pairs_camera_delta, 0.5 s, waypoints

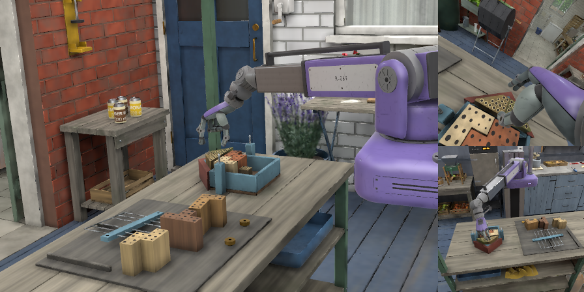R -20 -15 2009, -4 100 8, -90 -7 44, 61, tips 15 9 122, 23 85 123, 6 85 123, -9 32 78, -18 32 70. Base. Camera 674, -5 -96 -28

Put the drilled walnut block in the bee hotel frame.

position x=-23 y=-2 z=-30 rotation rx=+1.7 ry=-5.8 rz=-0.7 grip=-10 thumb thumb_x=+0 thumb_y=+5 thumb_z=+0 index index_x=+0 index_y=-5 index_z=+0 middle middle_x=+0 middle_y=-5 middle_z=+0 ring ring_x=+0 ring_y=+0 ring_z=+0 little little_x=+1 little_y=+0 little_z=+0
